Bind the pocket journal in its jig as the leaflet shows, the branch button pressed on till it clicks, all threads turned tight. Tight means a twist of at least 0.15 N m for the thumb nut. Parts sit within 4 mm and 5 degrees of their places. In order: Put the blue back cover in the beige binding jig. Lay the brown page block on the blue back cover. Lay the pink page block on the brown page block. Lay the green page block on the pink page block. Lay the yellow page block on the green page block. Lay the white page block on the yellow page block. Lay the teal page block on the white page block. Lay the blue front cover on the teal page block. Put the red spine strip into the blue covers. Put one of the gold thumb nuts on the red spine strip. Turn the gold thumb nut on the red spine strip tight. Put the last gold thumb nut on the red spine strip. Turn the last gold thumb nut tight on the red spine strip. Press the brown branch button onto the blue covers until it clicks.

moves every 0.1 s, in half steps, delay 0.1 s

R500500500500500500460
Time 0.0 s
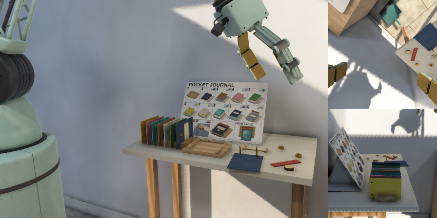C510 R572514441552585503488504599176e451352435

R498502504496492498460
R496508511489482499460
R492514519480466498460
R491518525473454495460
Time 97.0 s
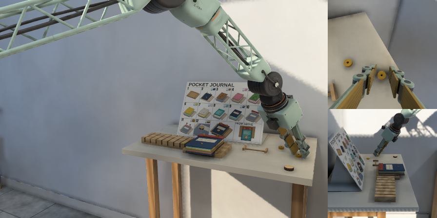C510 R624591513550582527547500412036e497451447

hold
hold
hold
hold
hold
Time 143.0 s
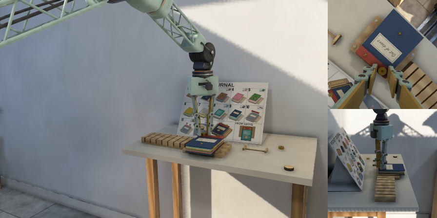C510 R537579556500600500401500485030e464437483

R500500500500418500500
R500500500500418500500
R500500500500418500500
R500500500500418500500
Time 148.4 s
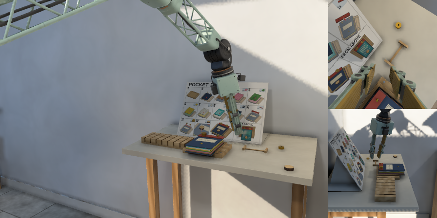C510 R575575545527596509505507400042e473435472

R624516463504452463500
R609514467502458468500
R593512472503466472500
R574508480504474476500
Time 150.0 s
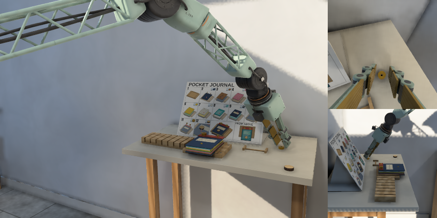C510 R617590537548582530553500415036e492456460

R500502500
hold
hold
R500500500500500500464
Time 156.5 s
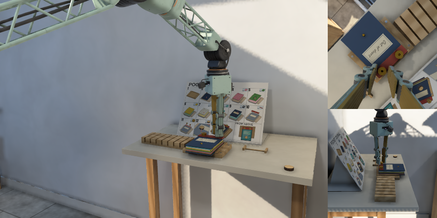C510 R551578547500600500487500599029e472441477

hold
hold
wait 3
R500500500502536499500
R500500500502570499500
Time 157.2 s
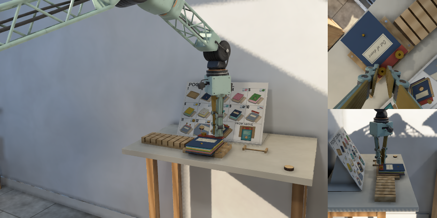C510 R551578547500600500489500599020e472441478

R500500500501584502500
R500500500501582502500
R500500500500584500500
R500500500500584500500
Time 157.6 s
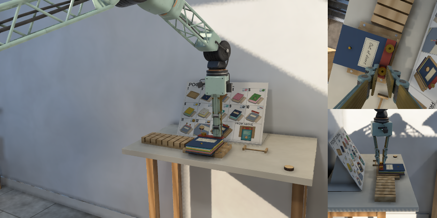C510 R551578547500600500541500591020e472441477

R500500500500584500500
R500500500500584500500
R500500500500584500500
R500500500500584500500
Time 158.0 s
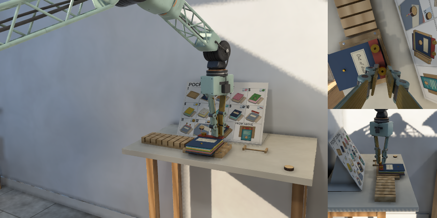C510 R551578547500600500587500550020e472441478

R500500500500584500500
R500500500500584500500
R500500500500584500500
R500500500500584500500
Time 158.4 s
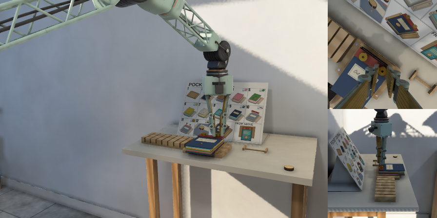C510 R551578547500600500599500490020e472441478

R500500500500582500500
R500500500500582500500
R500500500500584500500
R500500500500584500500
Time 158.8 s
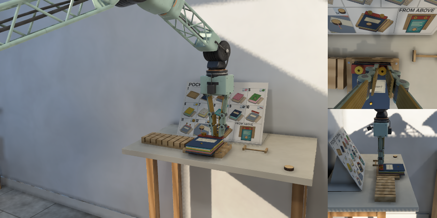C510 R551578547500600500570500429020e472441478

R500500500502584499500
R500500500500584500500
R500500500500584500500
R500500500501584502500
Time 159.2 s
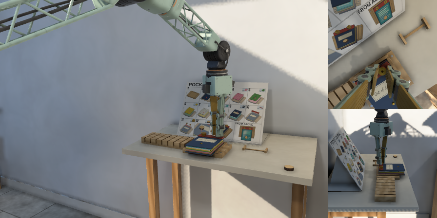C510 R551578547500600500523500403020e472441478

R500500500500584500500
R500500500500584500500
R500500500500584500500
R500500500500584500500
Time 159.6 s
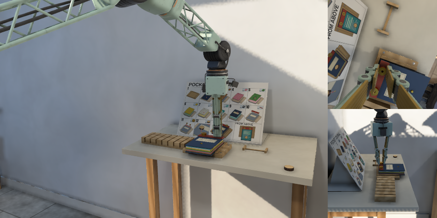C510 R551578547500600500462500407020e472441478

R500500500500584500500
R500500500502584499500
R500500500502584499500
R500500500500582500500
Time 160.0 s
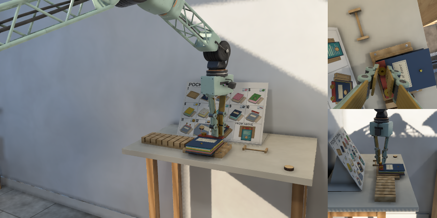C510 R551578547500600500415500447020e472441478

R500500500500584500500
R500500500500584500500
R500500500500584500500
R500500500500584500500
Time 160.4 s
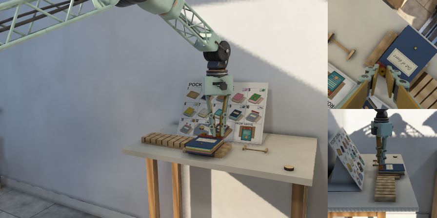C510 R551578547500600500400500506020e472441478

R500500500502578499500
R500500500500548500500
R500500500500518500500
hold
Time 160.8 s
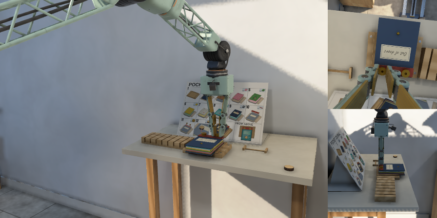C510 R551578547500600500416500554020e472441477

hold
R500500500500500500510
R500500500500500500509
hold
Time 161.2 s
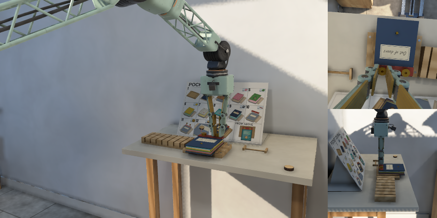C510 R551578547500600500417500555020e472441477

hold
hold
R501500502
R501500502500494500500
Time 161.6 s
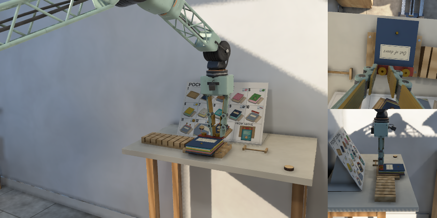C510 R551578547500600500417500555030e472441477

R500500503500466500500
R498500501500436500500
R500500500500420500500
R502500499500418500500
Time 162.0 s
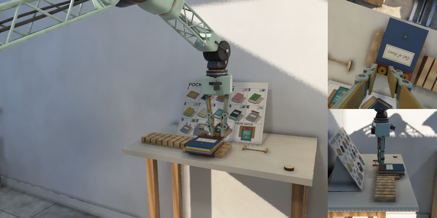C510 R551578548500600500404500527030e472441478

R500500500500418500500
R500500500500418500500
R500500500500418500500
R500500500500418500500
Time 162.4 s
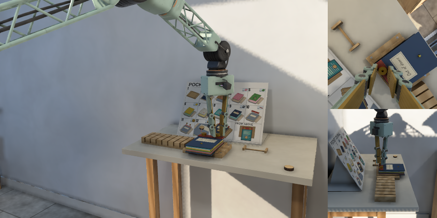C510 R551578548500600500405500467030e472441478

R500500500500418500500
R500500500500420500500
R500500500500420500500
R500500500500418500500
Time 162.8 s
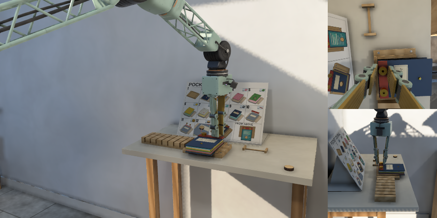C510 R551578548500600500440500420030e472441477

R500500500500418500500
R500500500500418500500
R500500500499418498500
R500500500499418498500
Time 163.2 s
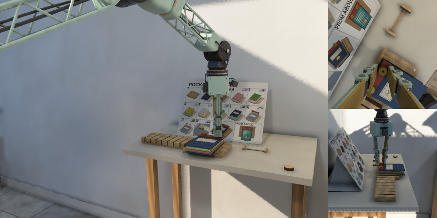C510 R551578548500600500497500400030e472441477

R500500500500418500500
R500500500500420500500
R500500500500420500500
R500500500500418500500
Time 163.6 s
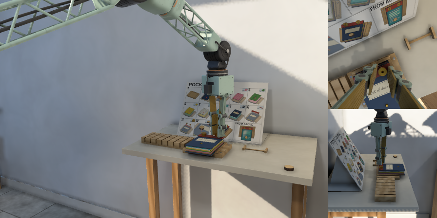C510 R551578548500600500554500416030e472441478

R500500500500418500500
R500500500500418500500
R500500500500418500500
R500502500500420500500
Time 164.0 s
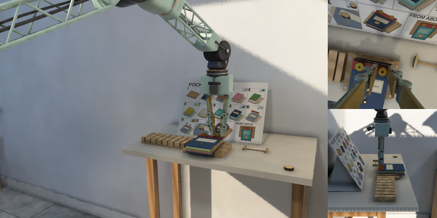C510 R551578548500600500593500462030e472441478

R500502500500420500500
R500500500499418498500
R500498500499418498500
R500500500500418500500
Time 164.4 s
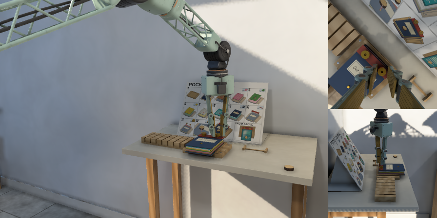C510 R551578548500600500598500521030e472441478

R500500500500418500500
R500500500500420500500
R500498500500418500500
R500500500500418500500
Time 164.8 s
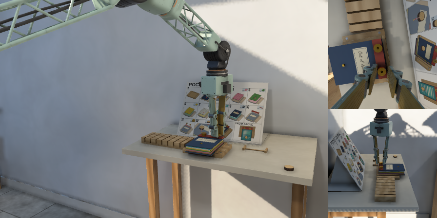C510 R551578548500600500569500573030e472441478

R500502500500418500500
R500500500500418500500
R500500500500420500500
R500500500500420500500
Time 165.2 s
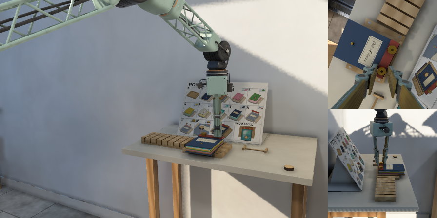C510 R551578548500600500515500599030e472441478

R500500500500440500500
R500500500500472500500
hold
R500500500500500500470
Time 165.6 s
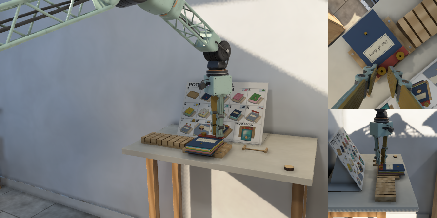C510 R551578548500600500480500598030e472441478

hold
hold
hold
hold
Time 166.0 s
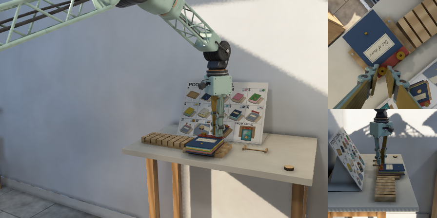C510 R551578548500600500480500598020e472441478

R500500500500522500500
R500500500500554500500
R500500500500576500500
R500500500500582500500
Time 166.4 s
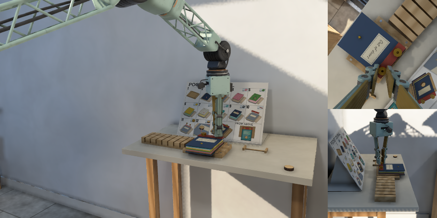C510 R551578548500600500505500600020e472441478

R500500500500582500500
R500500500500582500500
R501500502500580500500
R501500502500582500500
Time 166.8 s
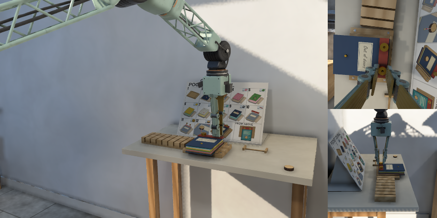C510 R551578548500600500561500579020e472441478

R500500500500582500500
R500500500500582500500
R500500500500580500500
R500500500500582500500
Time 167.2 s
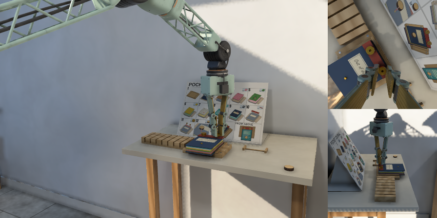C510 R551578548500600500595500530020e472441478

R501500502500582500500
R501500502500582500500
R501500502502582499500
R501500502502582499500
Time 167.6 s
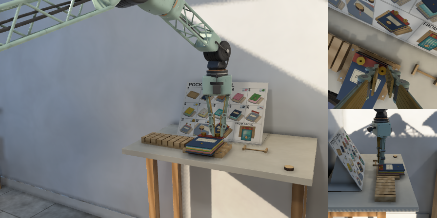C510 R551578548500600500596500471020e472441478

R501500502500580500500
R501500502500580500500
R503500500500582500500
R503500500502582499500
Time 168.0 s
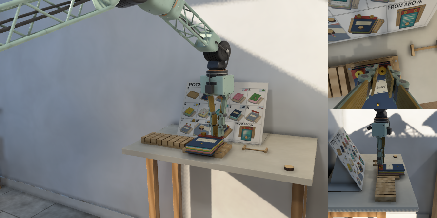C510 R551578548500600500562500422020e472441478

R503500500502582499500
R501500502502582499500
R501500502500582500500
R503500500500582500500
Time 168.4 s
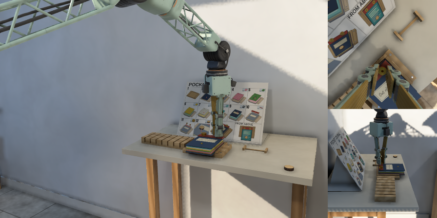C510 R551578548500600500507500400020e472441478

R502500499500582500500
R502500499500582500500
R500500500500580500500
R500500500500582500500
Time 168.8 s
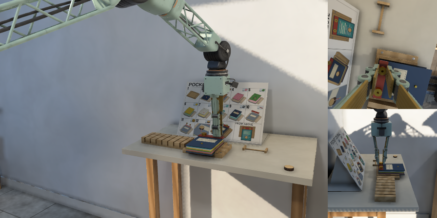C510 R551578548500600500449500414020e472441478

R500500500500582500500
R500500500500582500500
R500500500500580500500
R500500500500582500500
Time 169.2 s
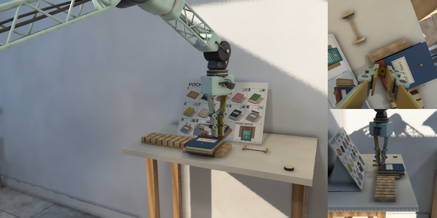C510 R551578548500600500409500458020e472441478

R500500500500582500500
R500500500500582500500
R500500500500582500500
R499500498500582500500
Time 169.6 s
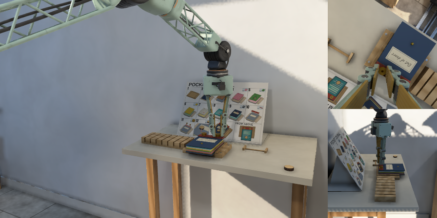C510 R552578548500600500402500517020e472442478

R499500498500572500500
R500500500500542500500
hold
hold
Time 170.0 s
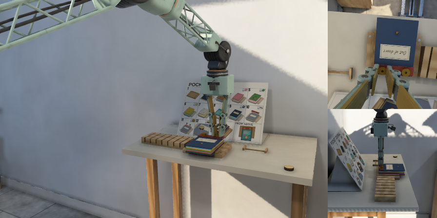C510 R551578548500600500417500556020e472441478

R500500500500500500510
R500500500500500500509
hold
hold
R500500500500498500500
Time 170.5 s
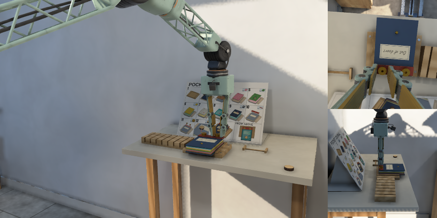C510 R551578548500600500417500556030e472441478

R500500500500476500500
R500500500500444500500
R500500500500422500500
R500500500500416500500
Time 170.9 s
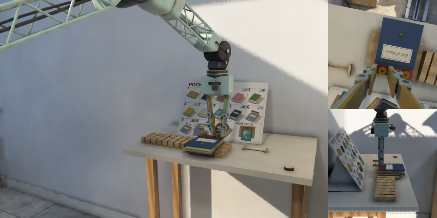C510 R551578548500600500408500539030e472441478

R500500500500418500500
R500500500500418500500
R500500500500418500500
R500500500500420500500
